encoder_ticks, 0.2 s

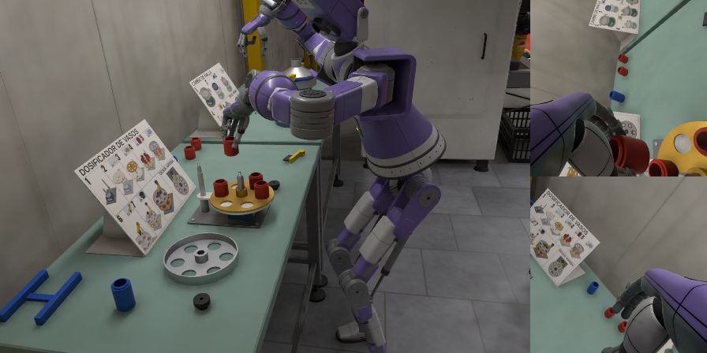R joints 148 90 -70 130 -80 103 -139, 327 -330 423, 0 -1 -100, 100 -1 0, 46, tips 15 16 124, 23 77 126, 7 77 125, -10 41 66. L joints 118 51 -89 131 65 -57 8, 456 58 238, 39 12 -91, -30 95 0, 38, tips 15 -19 124, 24 -72 125, 6 -72 125, -10 -42 56. Torso joints 439. Base. Camera 476 1312 713, -8 -90 -43, -99 13 -8
3736,3075,1250,3527,1139,3216,466,46,15,16,124,23,77,126,7,77,125,-10,41,66,3393,2626,1030,3533,2786,1399,2136,38,15,-19,124,24,-72,125,6,-72,125,-10,-42,56,439,0,0,2048

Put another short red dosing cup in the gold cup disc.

3734,3076,1248,3530,1138,3213,468,46,15,16,124,23,77,126,7,77,125,-10,41,66,3347,2569,998,3515,2709,1425,2161,23,16,-30,123,23,-66,124,6,-67,124,-10,-42,56,441,0,0,2048
